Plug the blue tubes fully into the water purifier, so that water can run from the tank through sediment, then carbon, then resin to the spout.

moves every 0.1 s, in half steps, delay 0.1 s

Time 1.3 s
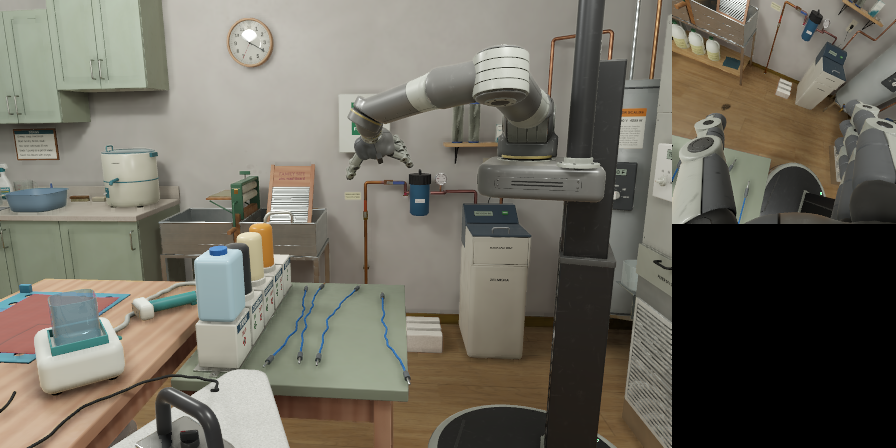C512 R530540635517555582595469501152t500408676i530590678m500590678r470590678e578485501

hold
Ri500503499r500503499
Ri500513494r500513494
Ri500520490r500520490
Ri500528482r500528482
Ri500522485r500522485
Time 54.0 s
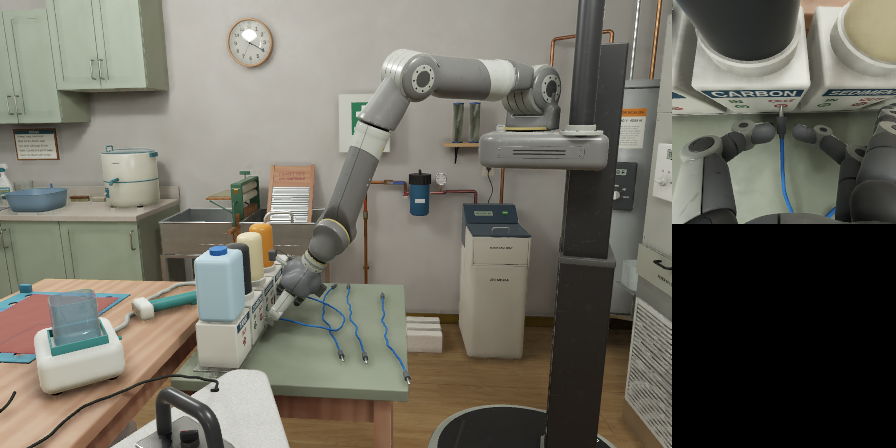C512 R456626548441579515521496598020t500477657i530623659m500520660r470621660e539481538

R507512497503494530500i500505496r500501499
R505510496501496524500i500505496
R504506498500498512500i500504496
Ri500501499
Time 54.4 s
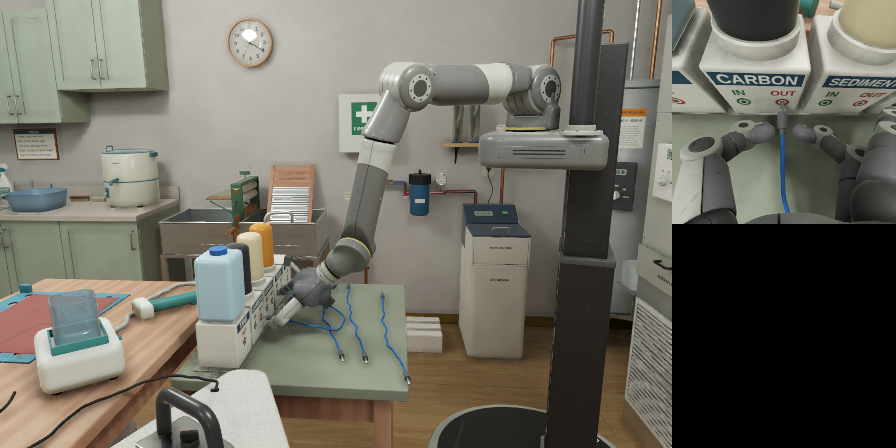C512 R457627548426566515518498598020t500477657i530624658m500520660r470624657e538488539

Ri500501499
Ri500503497
Rt500505501i500502498m500495500
hold
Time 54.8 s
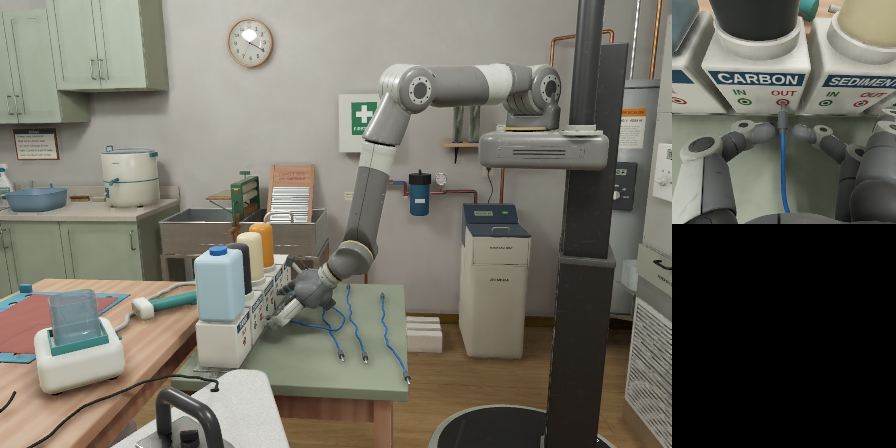C512 R457628548425565514517498598020t500477657i530623659m500520660r470625657e538488539

Rt500505500m500495500
Rt500504500m500495500
Rt500504500m500495500
Rm500495500
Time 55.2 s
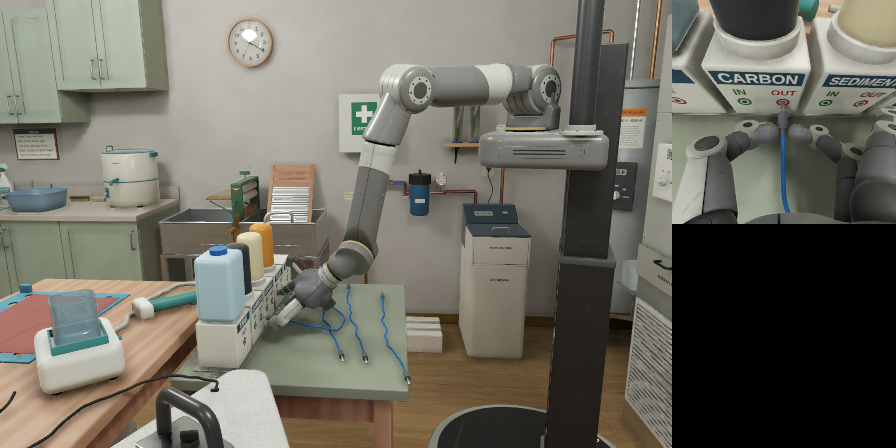C512 R457628548425565514517498598009t500482658i530622660m500514660r470625657e538488539

Rt500501498m500497498
Rt500502498i500501499m500495497r500496503
R497498501500506500500t500503497i500499500m500493496r500494505
R492498502500514500500t500504498i500499501m500494497r500494505
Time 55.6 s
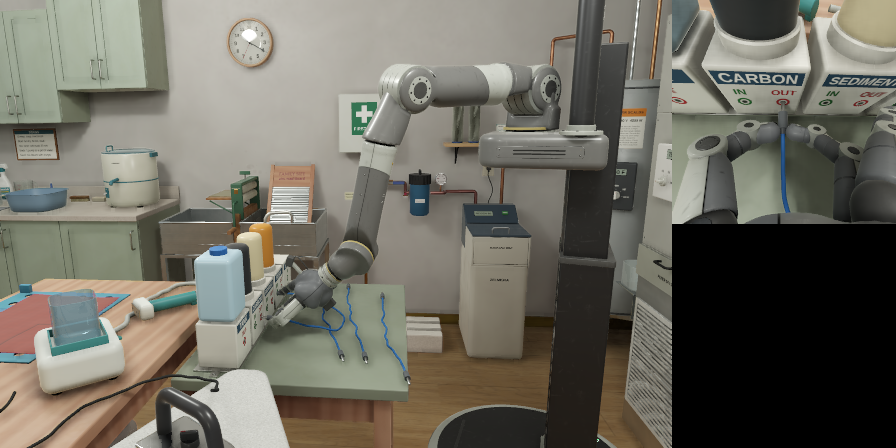C512 R457628548425565514517498598007t500483658i530622660m500513660r470624658e538488539

R486496503502520501500r500495504
R482496506502522501500
R479498503500518500500i500501499m500493497r500497502
R481500504500512500500t500505498i500499501m500492497r500497502
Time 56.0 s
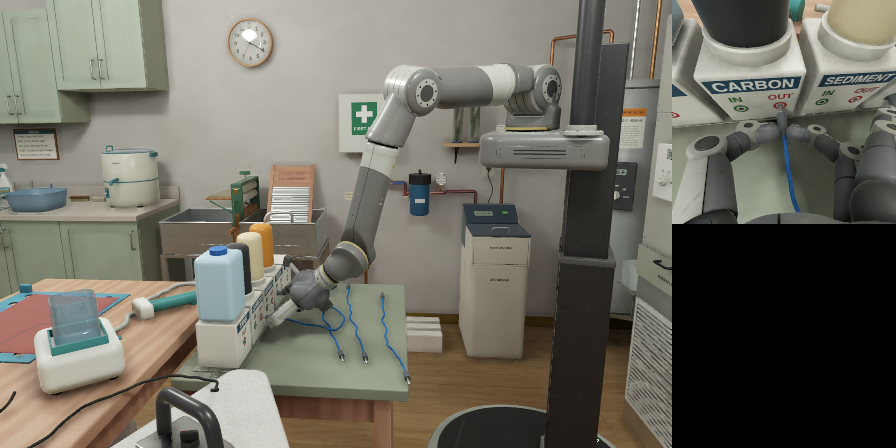C512 R456627548428565524530498595007t500483658i530620661m500513660r470617663e540490535

R481500504i500498501m500491497r500497503
R475500506
R471498508t500507497i500498502m500490496r500496503
R469498509i500494504m500489496r500499500
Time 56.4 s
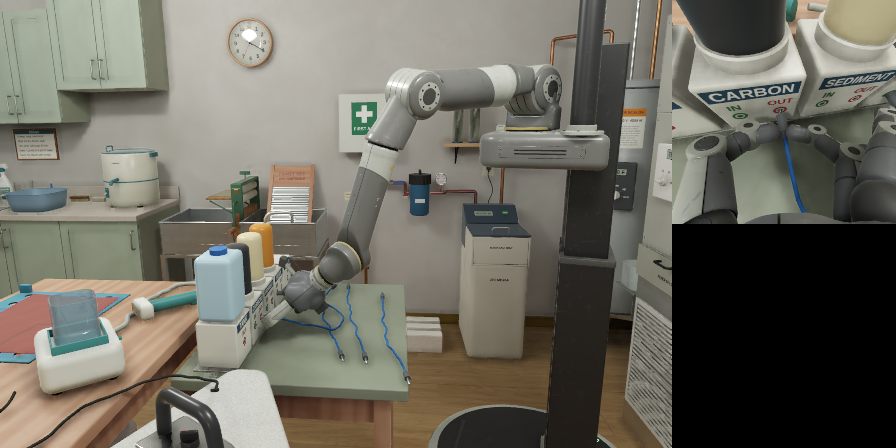C512 R454627548429565528535498594007t500482658i530618663m500513659r470615665e541491534

R467498508
Rt500508496m500488496r500498501
R480498506499502502500t500509496i500495503m500487496r500495503
hold
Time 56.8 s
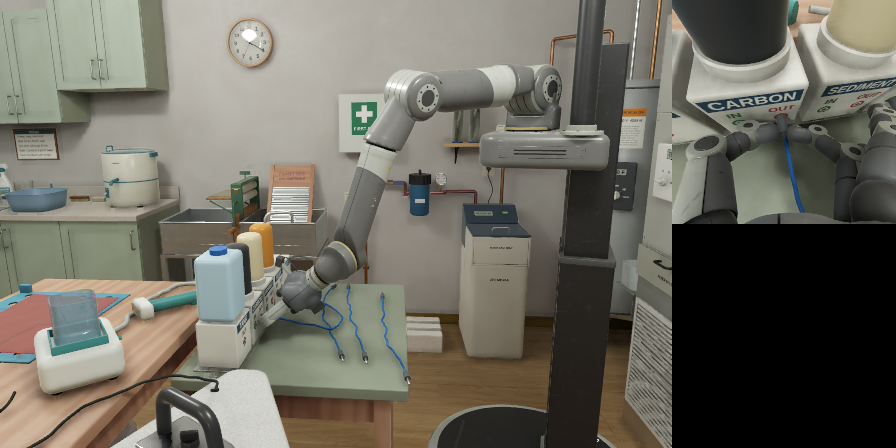C512 R452627549429565528535498594008t500482658i530612667m500513658r470613666e540492535

Ri500495503m500485495r500495503
Rt500510495i500496503r500496502
Ri500496502m500484494r500496502
R490498505t500509495i500499500m500486495r500500501
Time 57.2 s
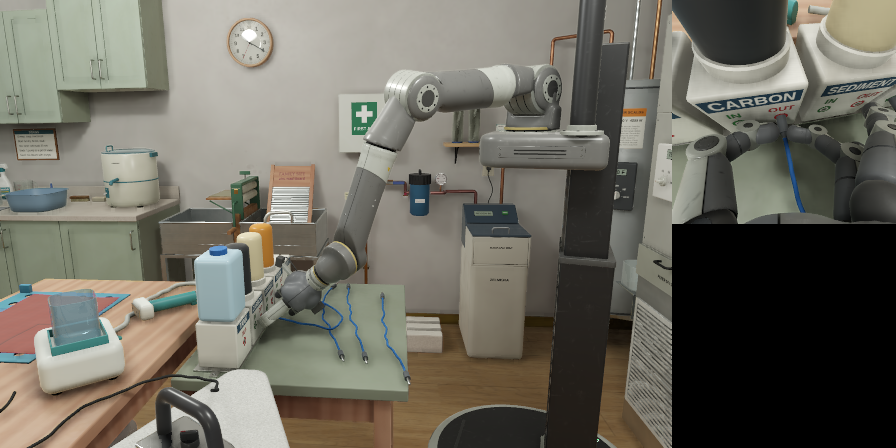C512 R452627549429565528535499594008t500482658i530606671m500513658r470605670e540492535

R507498504t500504497i500508495m500494498r500508495
R517496503t500499499i500517488m500503501r500514491
R518492502502502501500t500497500i500517488m500507502r500515488
R524482499503496502500t500497500i500512491m500509502r500513490
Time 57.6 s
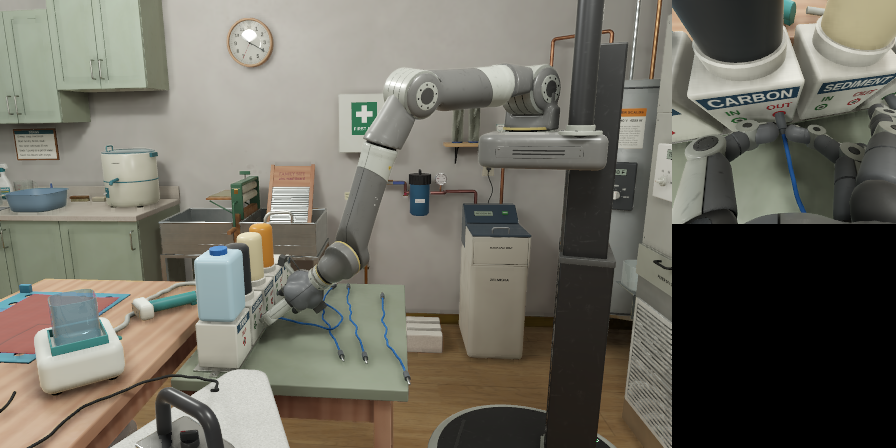C512 R454627549429564528535499594009t500481658i530616664m500513658r470615665e540491534

R534466495506488506500t500497499m500506501
R539460491507480507500t500499499m500502500
R541466490506472506500
R539476491504468505500
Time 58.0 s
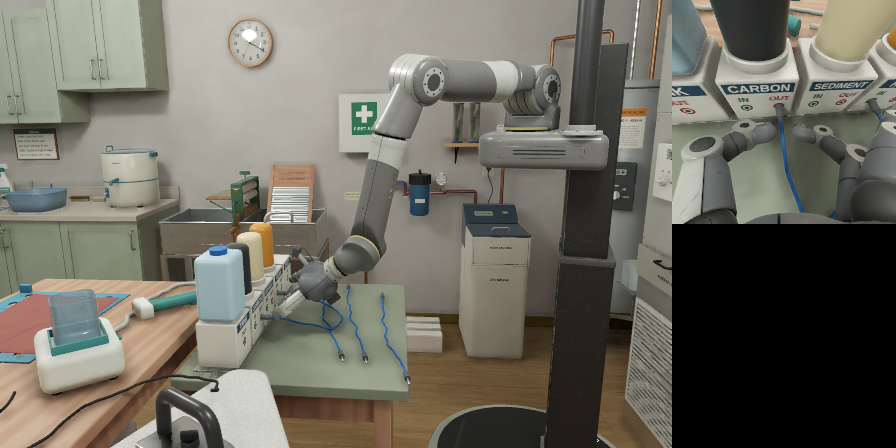C512 R461619547423560522524495597018t500478657i530625657m500520660r470625657e542484531

R533484492504466505500
R530488490501466506500t500500501
R528492489500466504500
R526494493501464503500
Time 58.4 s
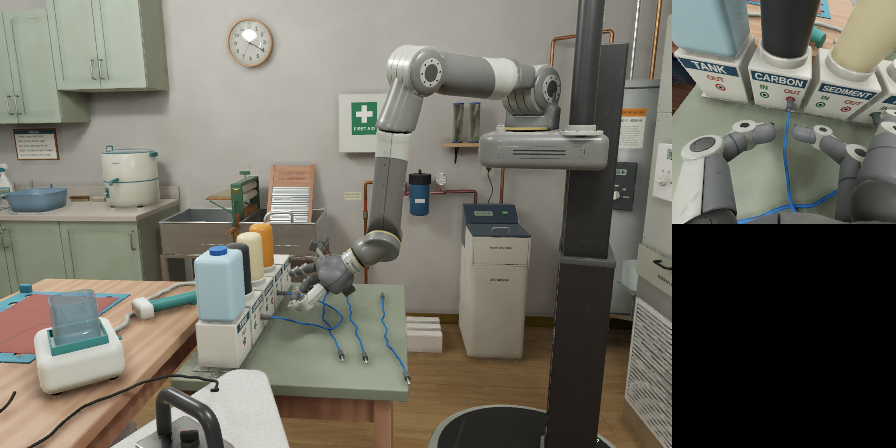C512 R469616544418557503499494600018t500478658i530625657m500520660r470625657e542479533

R523496493501464503500e488504519
R521498492499466502500
R522500490499466502500
R521498492501464503500
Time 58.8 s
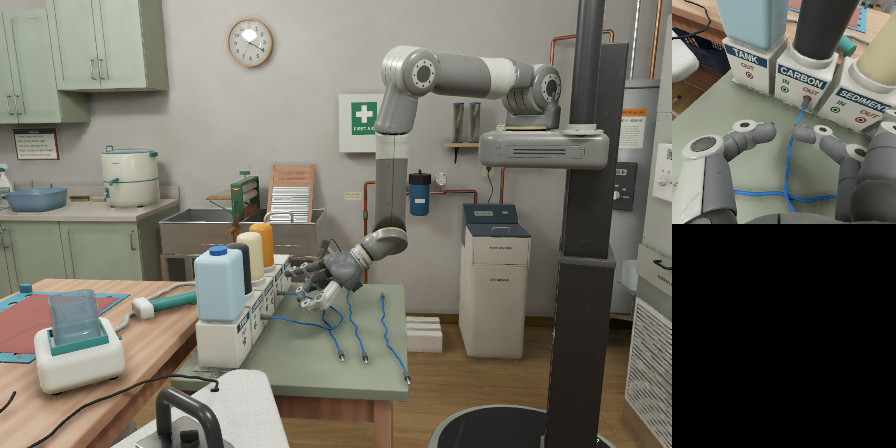C512 R474615542419556481472493596018t500478658i530625657m500520660r470625657e539479538

R520498494500464500500
R520500491500464500500e489506521
R519500493500466500500e492508516
R520500491501466498500e492506516
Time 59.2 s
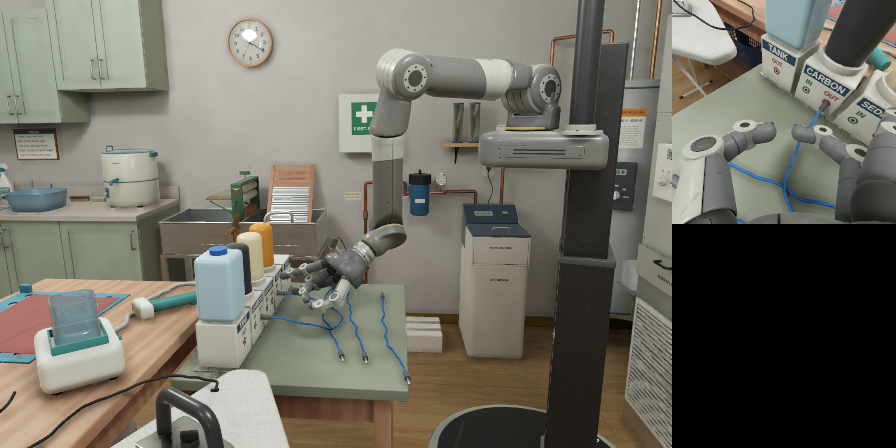C512 R479615539427556460447492585018t500478658i530625657m500520660r470625657e536480543

R517500492503464499500e493504515
R517502492504464498500e497508505
R517504492502466497500e497508505
R515502491504466498500e498508503
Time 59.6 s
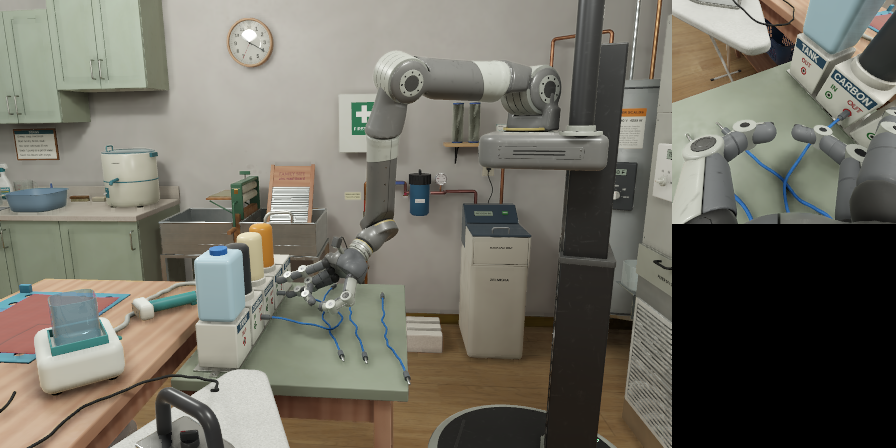C512 R484615536443558441424491565018t500478658i530625657m500520660r470625657e535482546

R517504492504466498500e500508500
R515502488506466499500e503512492
R515504488507466497500
R515506488507466497500
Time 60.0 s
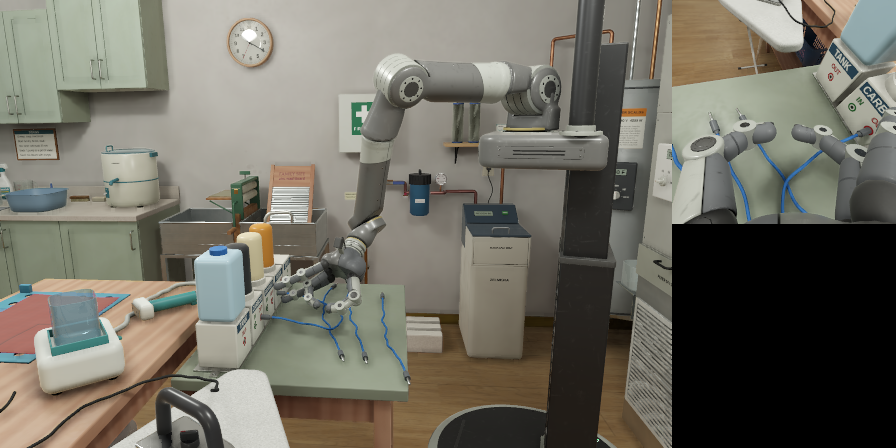C512 R488616534459561432411490545018t500478658i530625657m500520660r470625657e535484545

R515508491508466498500
R514506490508466498500
R515510488508466498500e508520479
R516514486510468499500
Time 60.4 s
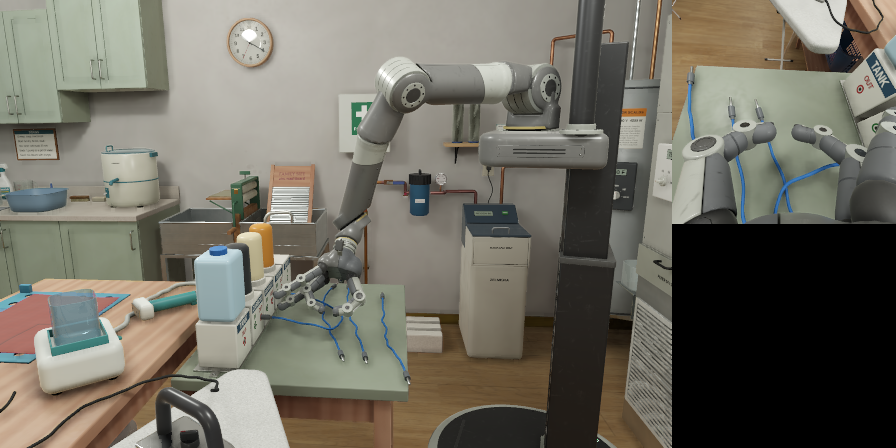C512 R492618531479566428402490520018t500478658i530625657m500520660r470625657e536486543

R513516482512468500500
R514524478513468501500
R513534475514470500500
R510538473516476501500
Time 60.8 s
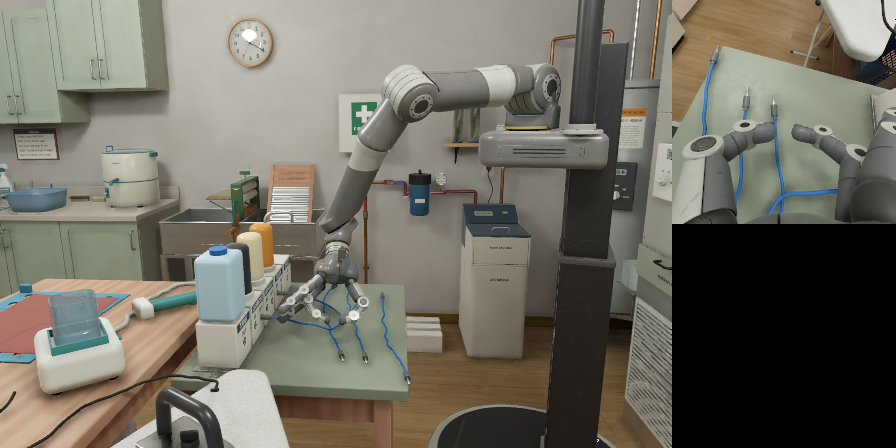C512 R495623527497572431401490494018t500478658i530625657m500520660r470625657e539491537

R506538475516486501500e526530462
R503530483512494500500e520524472
R503514492e511508486
R500502500
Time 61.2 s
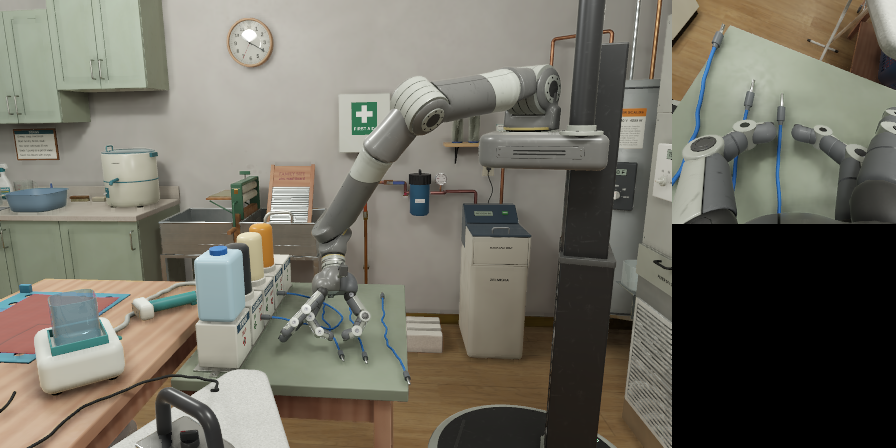C512 R496630523504579438402491483018t500478658i530625657m500520660r470625657e543498531

hold
hold
R503506488502502501500
R508514476505504503500
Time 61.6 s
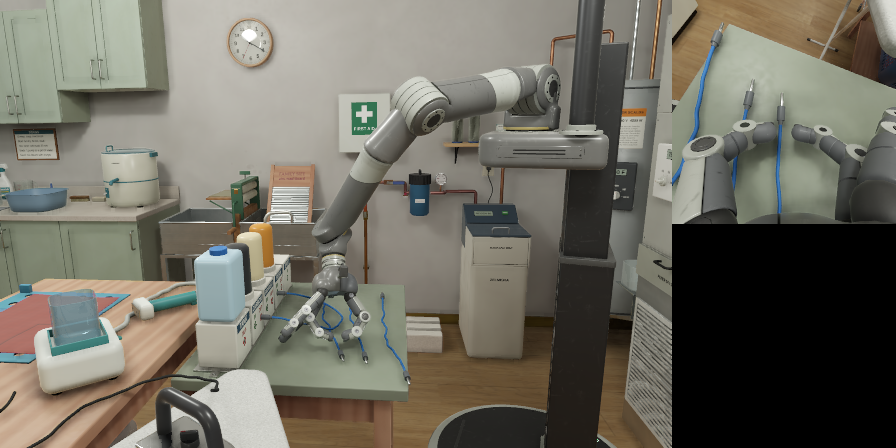C512 R496631522503579438402491483018t500478658i530625657m500520660r470625657e544498530

R508522479505504503500
R505526489
R500522496500502500500
R498514499
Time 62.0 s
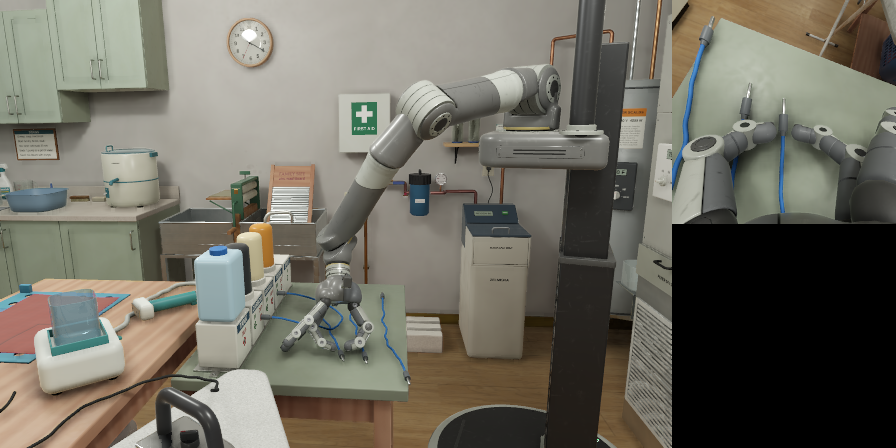C512 R498636518501580440402490486018t500478658i530625657m500520660r470625657e546501527

hold
hold
Rt500505500m500495500
hold
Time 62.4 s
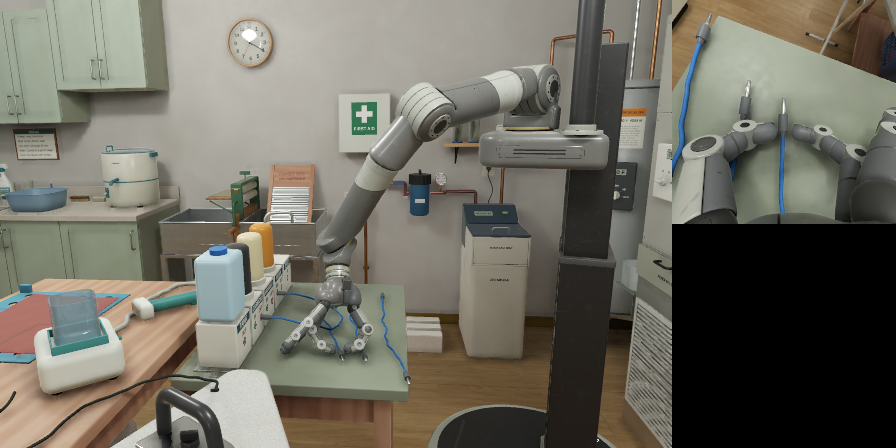C512 R498636518501580440402490486018t500479658i530625657m500519660r470625657e546501528

R500504500m500495500
Rt500504500m500495500
Rm500495500
Rt500499501m500499500
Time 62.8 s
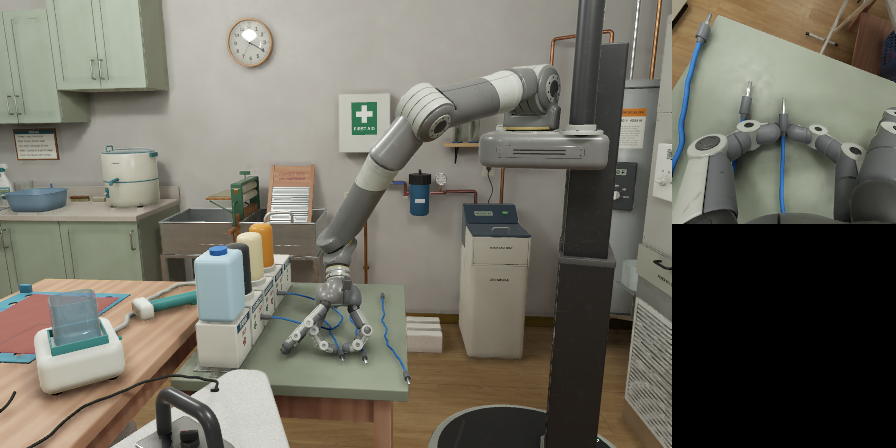C512 R498637518501580440402490486007t500484657i530625657m500513660r470625657e546502528

Rt500501499i500499501m500496497r500498501
Ri500497502m500496497r500497503
Rt500503499i500496503m500494498r500496503
Rm500495498r500493505
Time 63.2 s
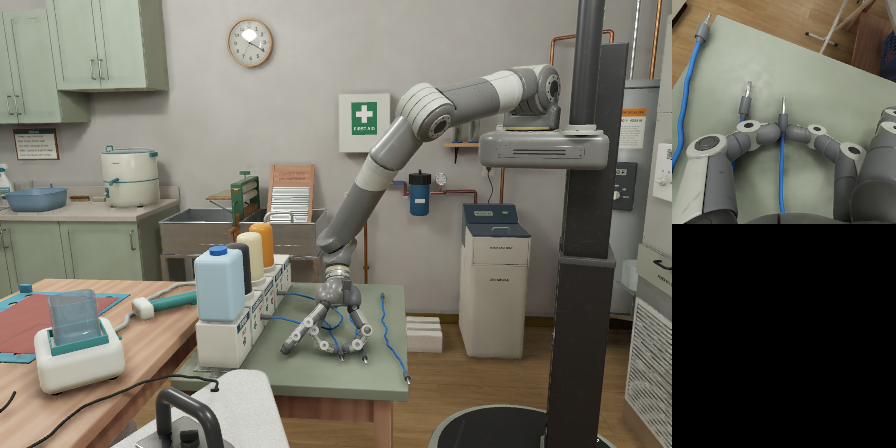C512 R497637518501580440402490486006t500483657i530622659m500513660r470624657e546502528

Ri500495504r500495504
Rm500494498r500493505
Rt500504498i500495504m500494497r500495504
R503496499i500496503m500493496r500494505
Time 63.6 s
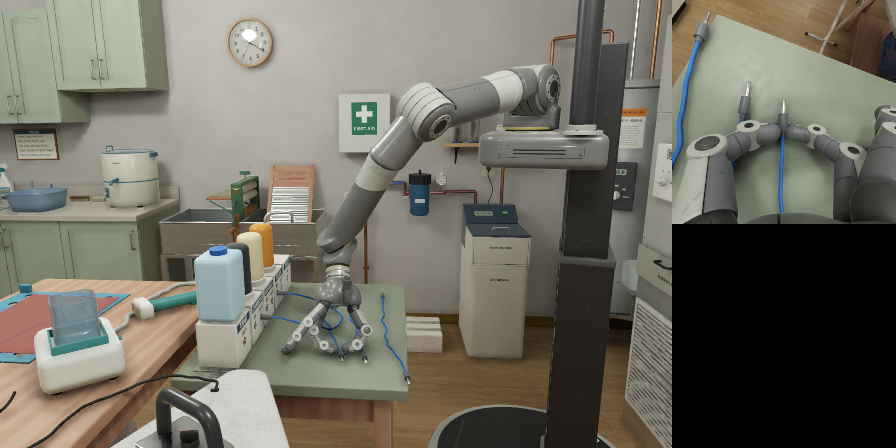C512 R497636518500580440402489486006t500483657i530618663m500512660r470621659e546501527

R504486500t500505498i500496503m500492496e500492496
R515466498494502499500t500506497i500496503m500491495r500494505e503472492
R531446496487504499500i500496503m500490495r500493505e497452498
R551442494482510498500t500507497i500495504m500489494r500492505e494442501
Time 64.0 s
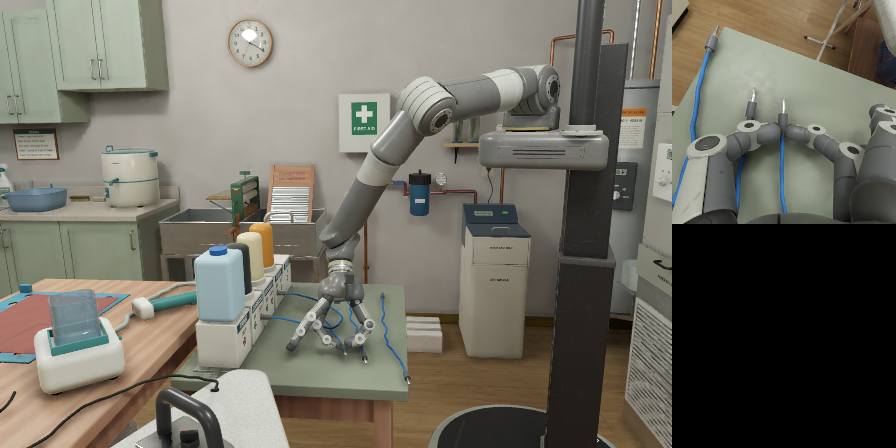C512 R500631518499578438401489487006t500483658i530613666m500512660r470616664e546498526

R574456492477516500500i500495503r500493505e489452510
R578470492476520501500t500508496m500488493r500495503e486470515
R567482499480526502500i500499500m500487493r500497502
R551488506483530501500t500509495i500498501m500486492r500497501
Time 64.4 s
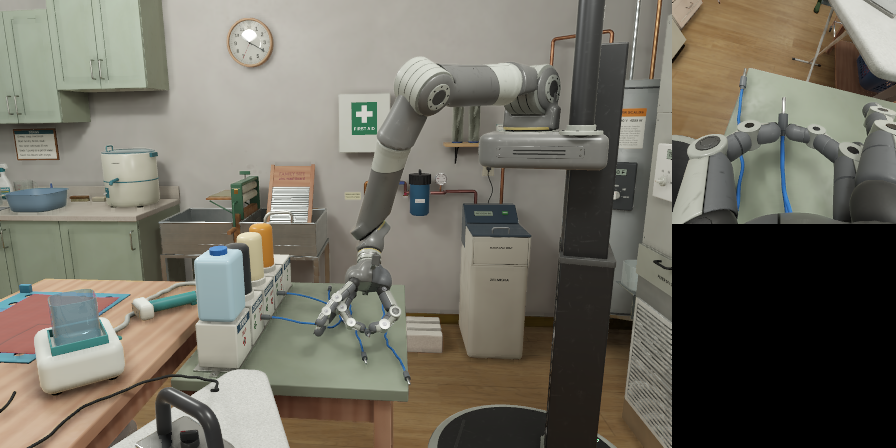C512 R515622516489568427401487503005t500483658i530607670m500512660r470608670e545488527

R538492512486532500500m500485491r500498501
R527492514490534501500t500510495i500497502m500484491r500498501e483498527
R521492515493536500500t500510494i500496502m500484490r500498502e487496520
R517492515494536501500t500509495i500493504m500486492r500494504
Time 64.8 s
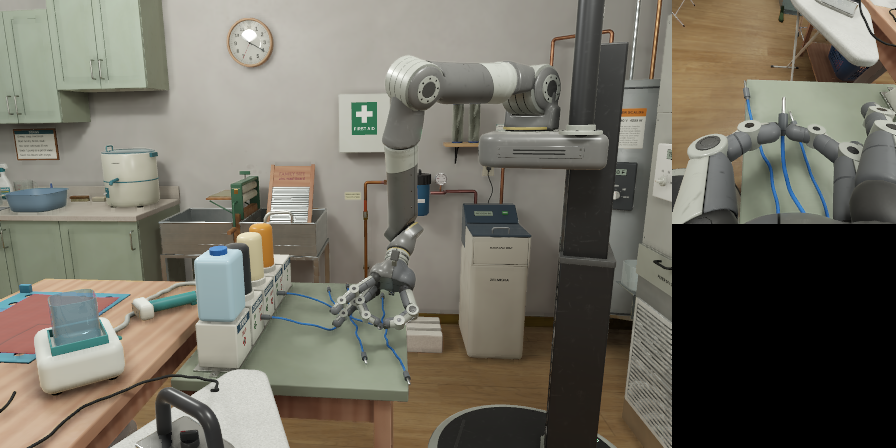C512 R522620519469561427405487530005t500484658i530606671m500512661r470605671e541486533

R513494517494534501500t500507496i500492504m500488493r500492504
R510496518496534502500i500492504m500489494r500494503
R506496518496536502500r500495502e486508527
R502496515497536501500r500497501e487510520
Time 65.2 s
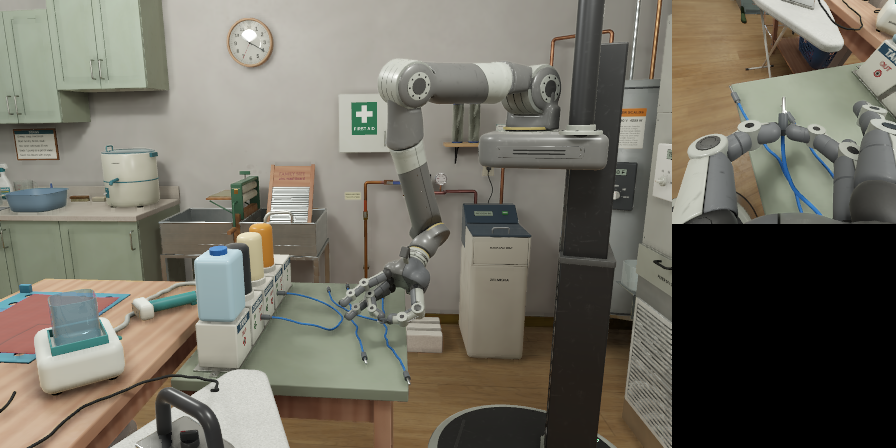C512 R524618523449558437417487555005t500484658i530597675m500512661r470598675e537485540

R496496514497536501500e485506524
R489498514499536502500e487506520
R483498513499534502500e493504515
R476498511500536500500
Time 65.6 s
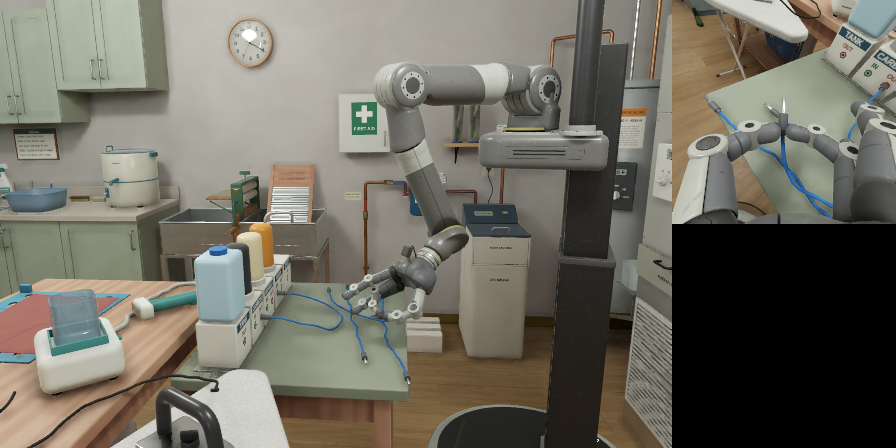C512 R522618526433557452436488576005t500484658i530596676m500512661r470595676e535487545

R470500510500536500500
R464502508500536500500i500499500
R455502507501536498500e501488498
R447502505500536496500m500487493e505484492
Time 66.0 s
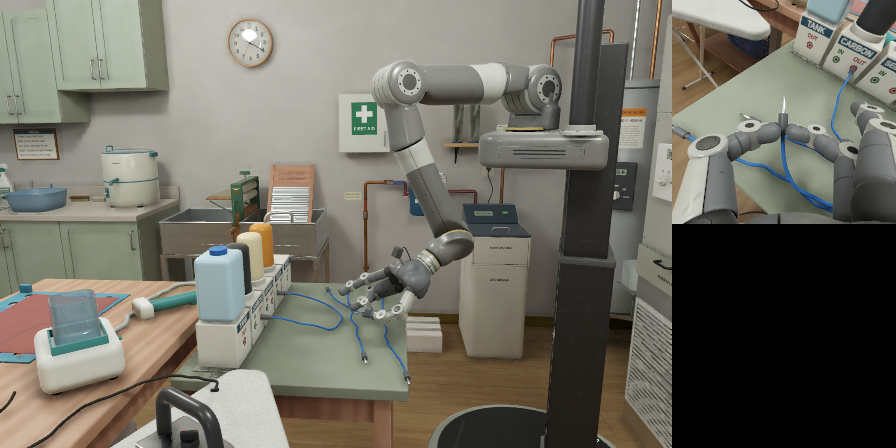C512 R513618529422557476463488592005t500484658i530595676m500512661r470595676e534485547

R440504502500536496500t500509495m500485491
R432506503503536495500t500510494m500483490
R425506503501536494500t500511493m500481488
R421508502500534493500t500513493m500480487
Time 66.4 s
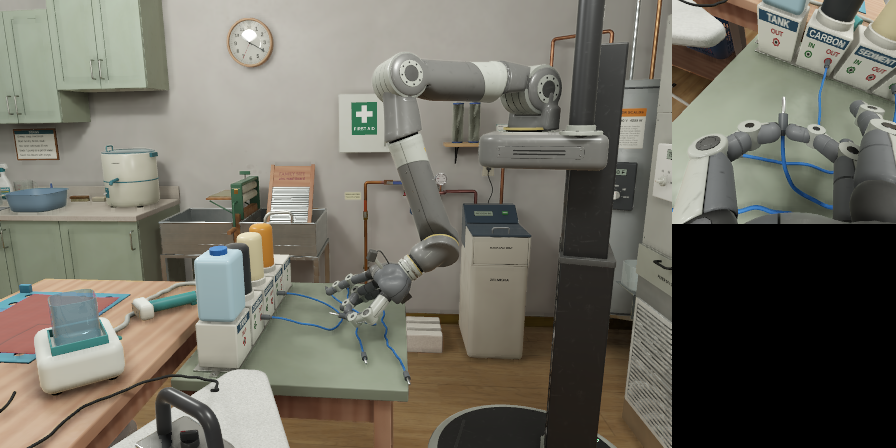C512 R500619531420560496486488598005t500484658i530594676m500512661r470595676e535483546

R415512504501534491500t500514492m500478485
R411516503501532491500
R410520505499528490500
R416522506499522490500r500499501
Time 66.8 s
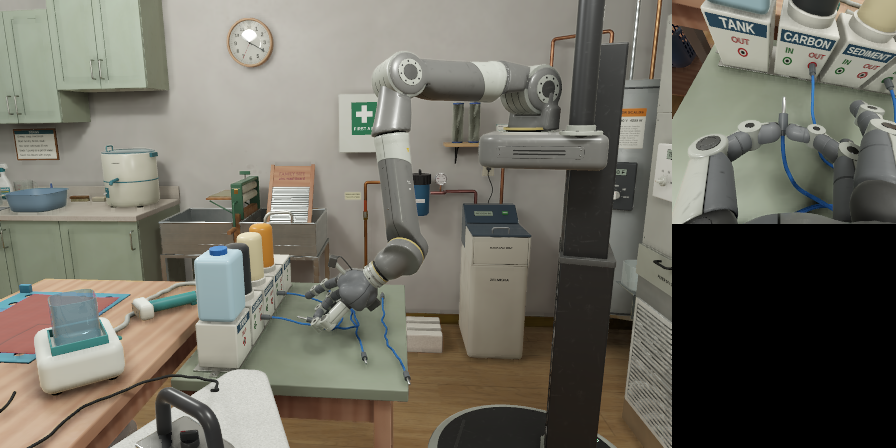C512 R481623532425564516511488599005t500484658i530594676m500512661r470595676e534482547

R428522507499512490500
R455516505498504492500
R481506504
R497500501500500500500t500512493m500479487
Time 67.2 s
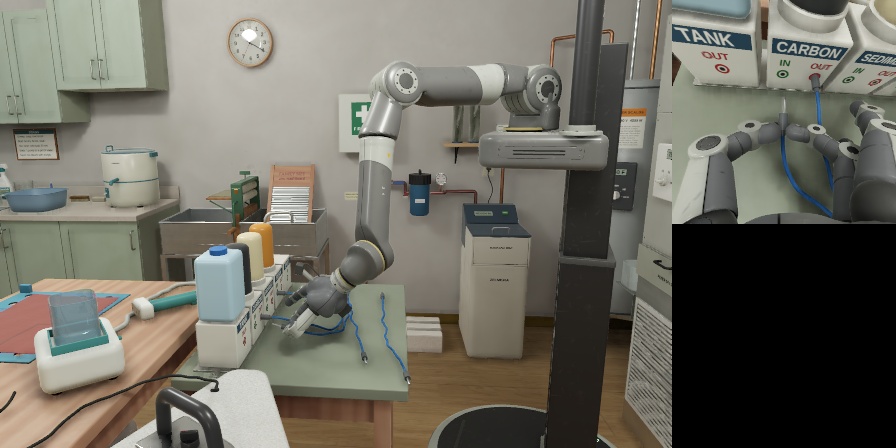C512 R467627533431569521518488598005t500484658i530594676m500512661r470594677e533487550

Rt500509495i500498501m500485491r500498501
Rt500506496m500489493
Ri500499501r500499500
R496500502r500501499
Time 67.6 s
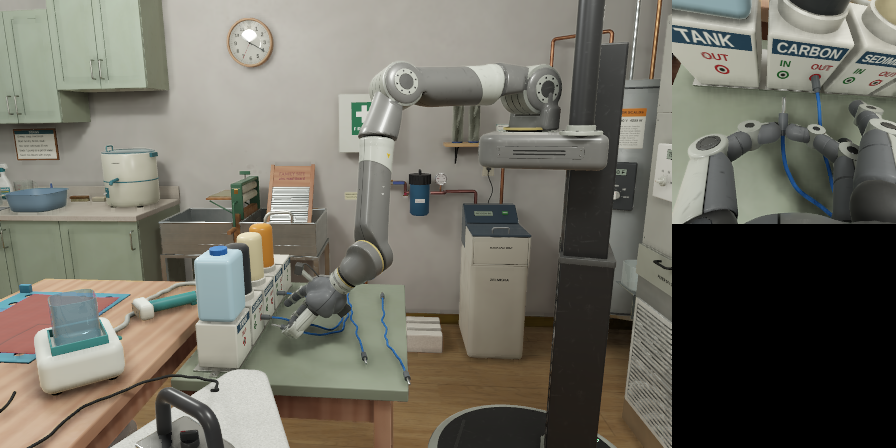C512 R467627533431569521518488598005t500484658i530593677m500512661r470593677e533487550

R486500503i500501500
R480500502499498497500
R478500501
R479500503500498500500
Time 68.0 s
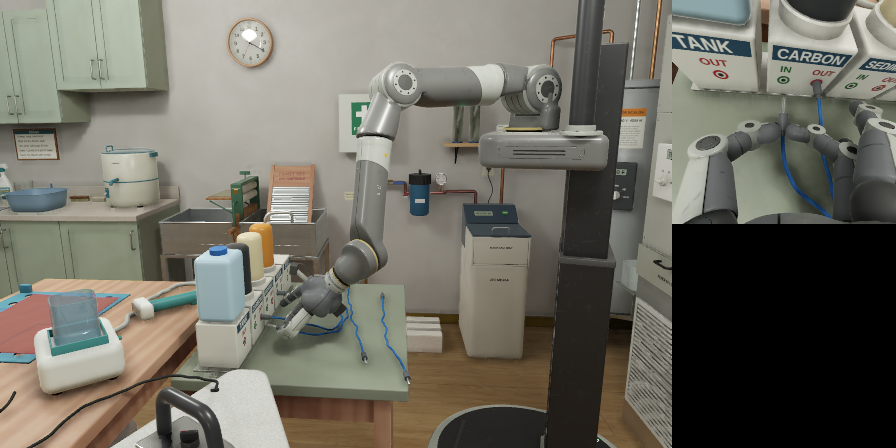C512 R464627534431570521517488598005t500484658i530594677m500512661r470594676e533488551

R479500503500498500500
R482500503
R483500501
R487502501
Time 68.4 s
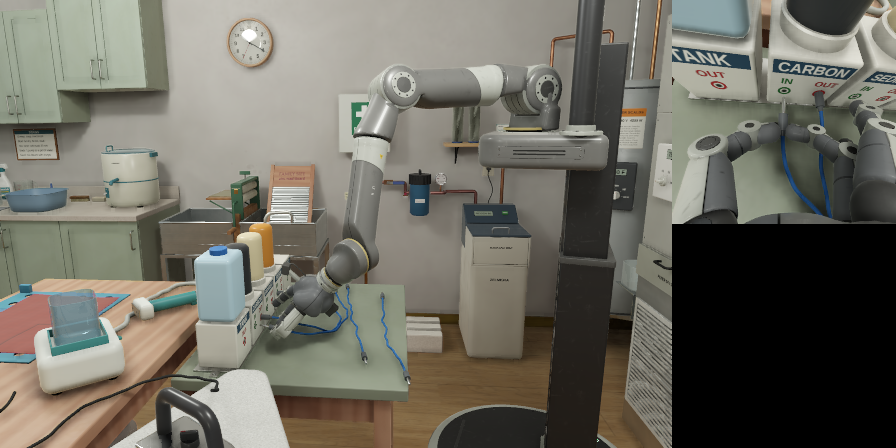C512 R459627534431570520516488598005t500484658i530594677m500512661r470594676e532489552

R490502501
R490502501
R493504500
R494500501496500495500
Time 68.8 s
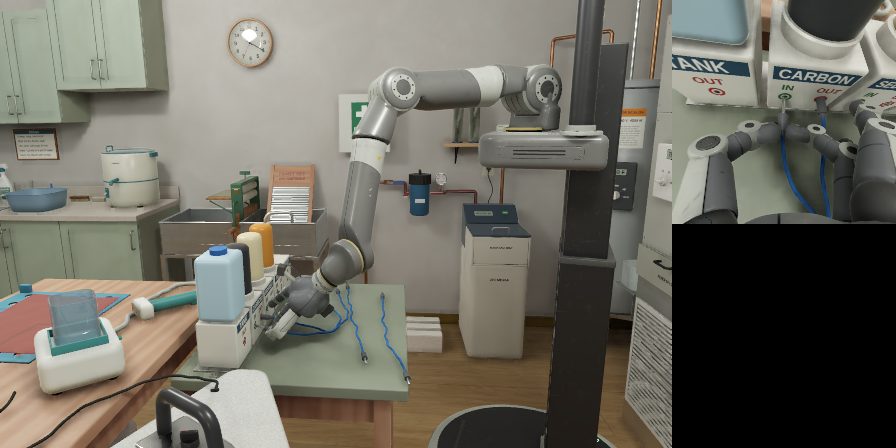C512 R457628534431570520516488598005t500484658i530594677m500512661r470594676e532490552

R496492502491504488500
R496486502489506484500t500507496m500488493
R496486502489506484500
R493490503490506486500t500509495m500486491
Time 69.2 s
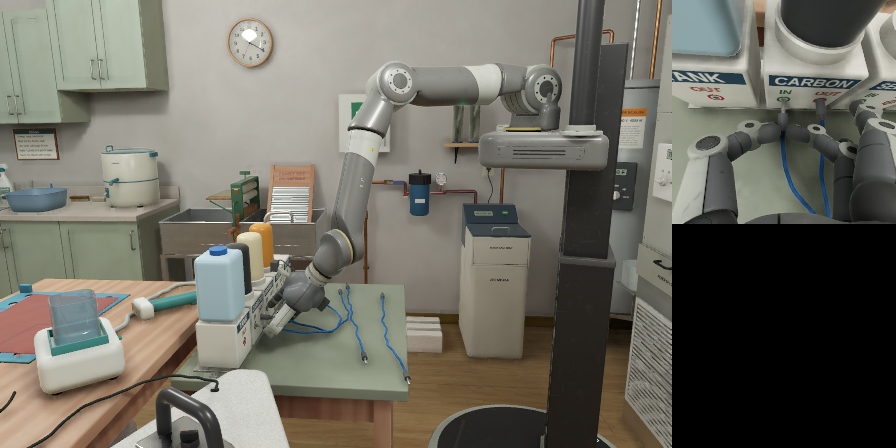C512 R456627535438577517519493598005t500484658i530594677m500512661r470594676e531487556

R488492504493504493500t500507496m500488493
R491496504495502497500t500509495m500486491
R493498503t500510494m500483490
Rt500511493m500481488
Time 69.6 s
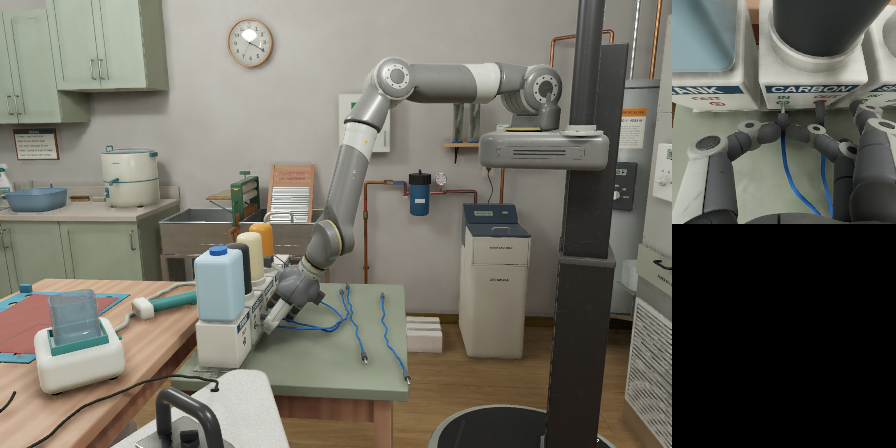C512 R455626535443581515521497598005t500484658i530594677m500512661r470594676e530484559

Rt500513492m500480487
R500500500500500500500t500514492m500478486
hold
Rm500478485
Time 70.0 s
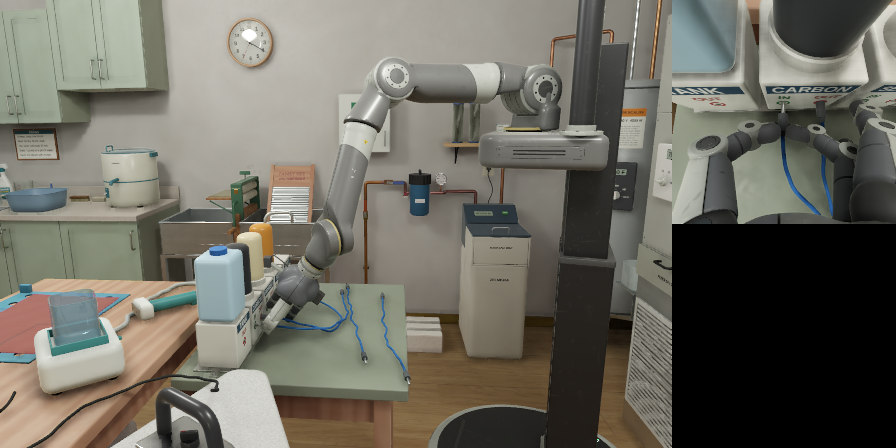C512 R455626535443581514520497598005t500484658i530594677m500512661r470594676e530484559

hold
hold
R498500503t500508496m500487493
Rt500501500m500498500
R495500504502500501500t500499500m500501500
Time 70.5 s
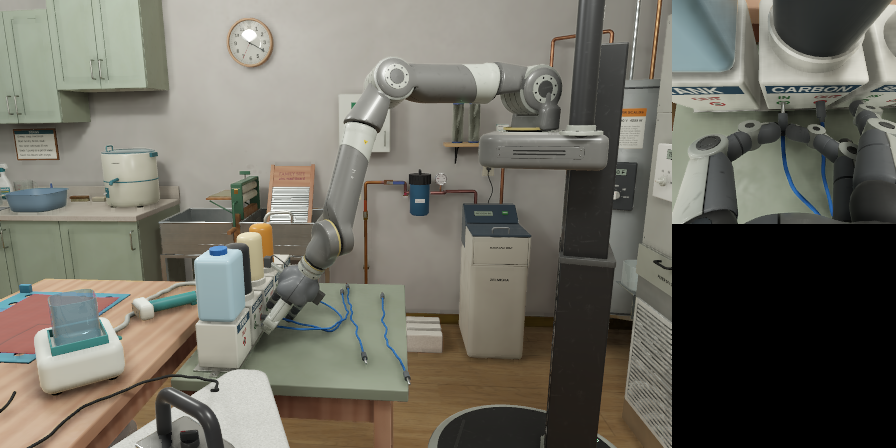C512 R455626535443581514520497598005t500484658i530594677m500512661r470594676e530484560

Rt500497500m500503500
Rt500496500m500505500
Rt500493500i500507497m500508500r500507497
Rt500495500i500517491r500516491
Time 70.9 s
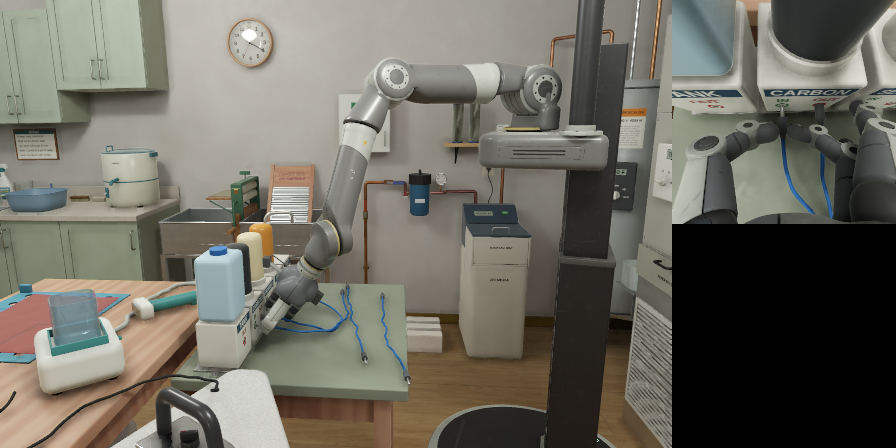C512 R454626535443581515520496598011t500481659i530594677m500515661r470594676e530484559

Rt500497499i500519489m500504499r500517491
Ri500516490r500516490
Ri500514489r500513491
R502500501501500506500i500511491r500512491
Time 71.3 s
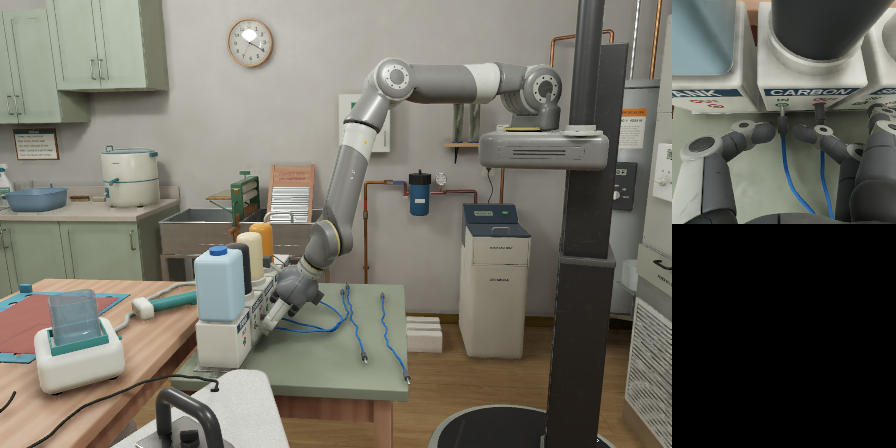C512 R455626535443581515520496598020t500477658i530614666m500520660r470613666e530485559

R506502501503498518500i500508493r500509493
R508506498504496528500i500505496r500506495
R508510495503496533500
R505512496502496527500
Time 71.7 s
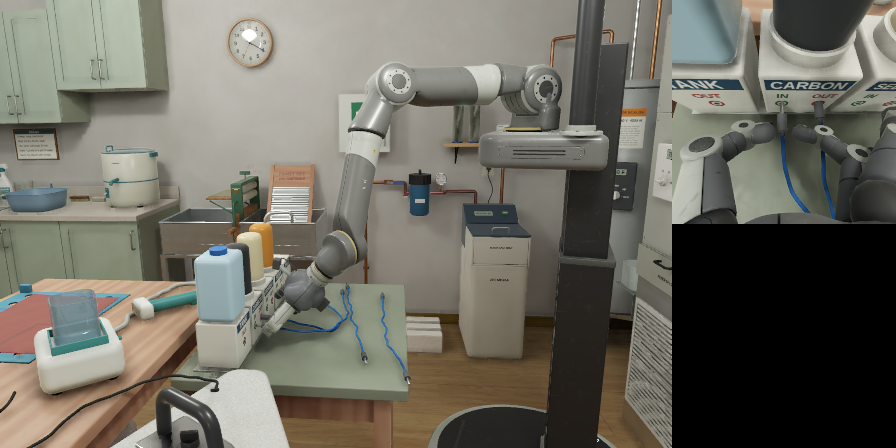C512 R456627535429569516519497598020t500477657i530624657m500520660r470624658e531489556

Rr500501499
hold
Rm500499500
hold
Rt500505500m500495500
hold
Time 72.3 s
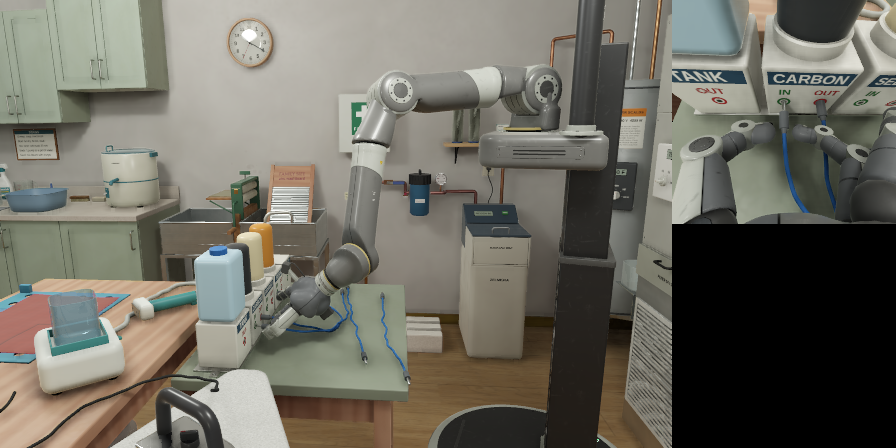C512 R456627535425565515518498598020t500477657i530625657m500520660r470625657e531492555

Rm500495500
Rt500504500m500495500
Rm500495500
Rt500503500m500495500
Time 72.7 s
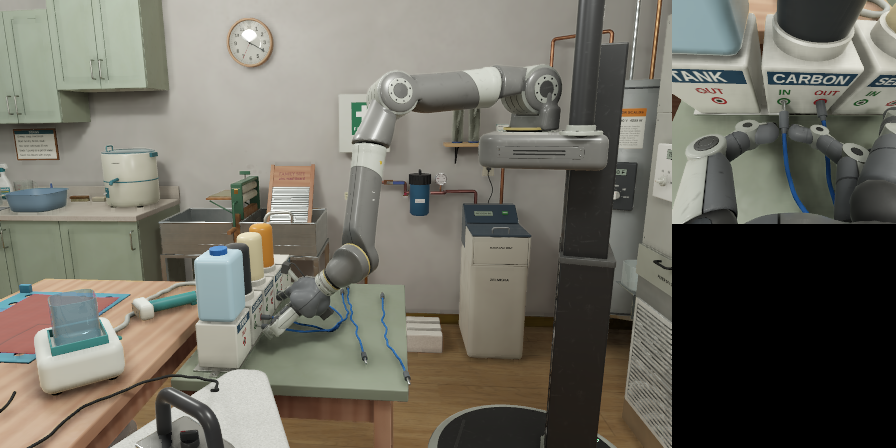C512 R456628535425565515518498598009t500482658i530625657m500514660r470625657e531492555

Rt500504500m500500499
Rt500501499m500497498
Rt500502498i500497503m500495497r500497503
Ri500495505m500493497r500495504
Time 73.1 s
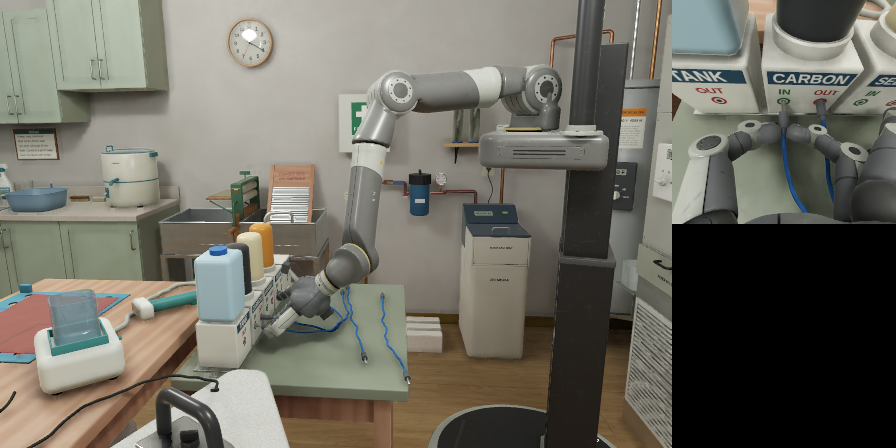C512 R456628535425565515518498598006t500484658i530625657m500514660r470625657e531492555

Rm500494498r500494505
R499498502i500498502r500495504
R496496502500504500500i500499501r500496503
R492496502499512502500t500504498i500499501m500494497r500496503
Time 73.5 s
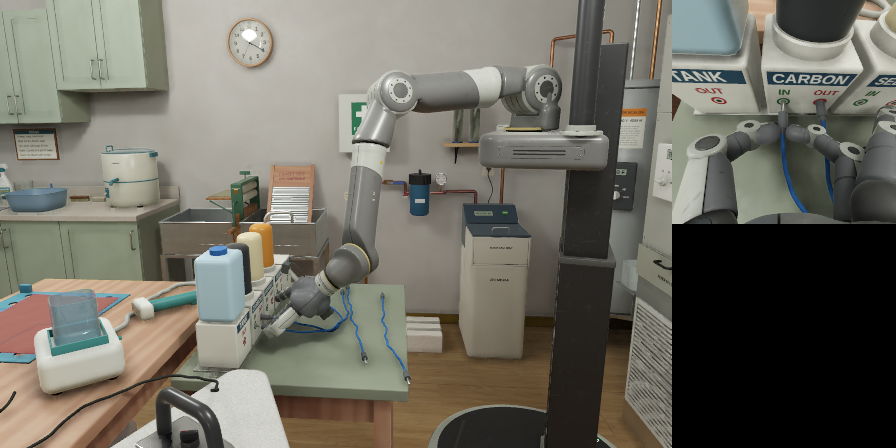C512 R456627535425565515518498598006t500483658i530620661m500512660r470619661e531492555

R487498501499518502500t500505498i500498502m500493497r500496503
R483498501500522500500m500492496r500496503
R479498503502520501500i500498502r500496503
R476500504502514501500
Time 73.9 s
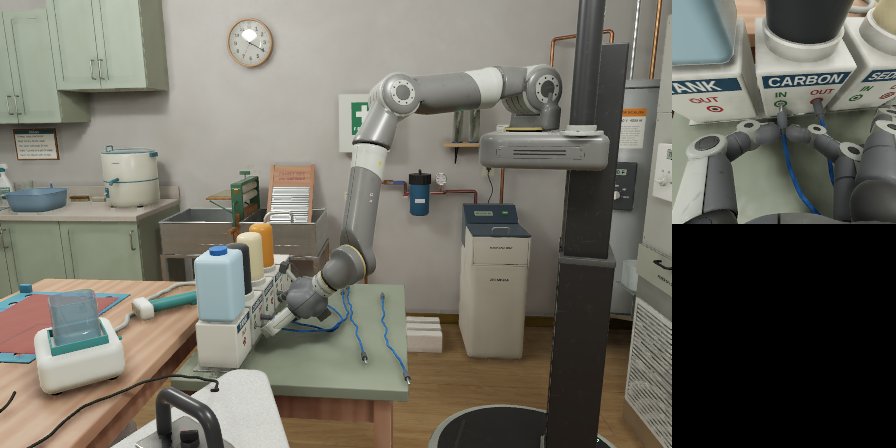C512 R455627535427564524530499595006t500483658i530619662m500512660r470615665e532494553

R479502503500508500500
R475500506r500498501
R470500507t500503499m500494499r500500501
R465500507i500503498r500502499
